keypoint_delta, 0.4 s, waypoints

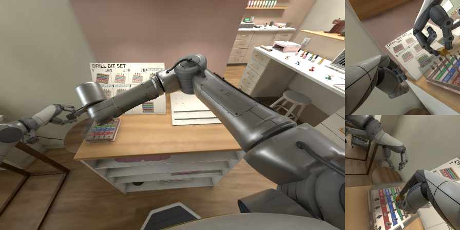R -371 429 386, -4 100 3, -76 -5 65, 7, tips 16 34 134, 17 66 135, 7 49 68, -11 47 60. L -516 443 423, 21 82 53, -30 57 -76, 15, tips 16 -35 134, 24 -66 136, 6 -66 135, -11 -67 131. Base. Head -14 45. Camera 519, 0 71 70, 100 0 0

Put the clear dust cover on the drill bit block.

R500507500495499505506500495t499515495i502486495m500500500r500500500 L500500500502497504499502497t500501501i500500500m500500501r500499500 B500500500 E501500
